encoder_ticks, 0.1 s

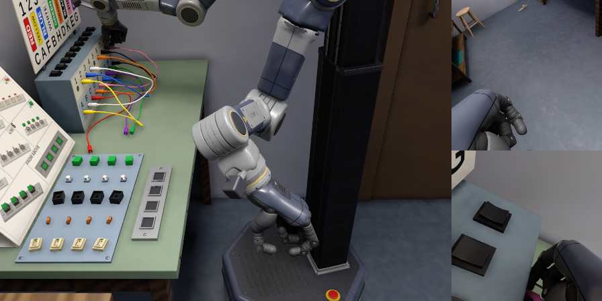R joints 41 50 -21 43 -13 -81 93, 528 -580 912, 21 6 -97, -38 -91 -14, 1, tips 15 35 106, 19 56 109, 6 46 62, -10 43 55, -22 42 50. L joints 10 25 43 94 -55 -106 98, 260 538 955, 13 20 -97, 95 -29 7, 10, tips 18 -29 106, 18 -65 107, 6 -43 74, -10 -40 66, -22 -39 59. Torso joints 692. Base. Camera 445 1000 1531, -17 -79 -58, -97 23 -4
2509,2613,1806,2541,1904,1126,3101,1,15,35,106,19,56,109,6,46,62,-10,43,55,-22,42,50,2164,2333,2542,3115,1426,845,3164,10,18,-29,106,18,-65,107,6,-43,74,-10,-40,66,-22,-39,59,692,0,0,2048

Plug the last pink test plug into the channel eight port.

2489,2648,1812,2477,1902,1136,3136,0,21,58,91,24,34,91,6,46,63,-10,43,56,-21,42,51,2163,2334,2541,3114,1425,844,3165,10,18,-29,106,17,-64,107,6,-43,74,-10,-40,66,-21,-39,58,692,0,0,2048
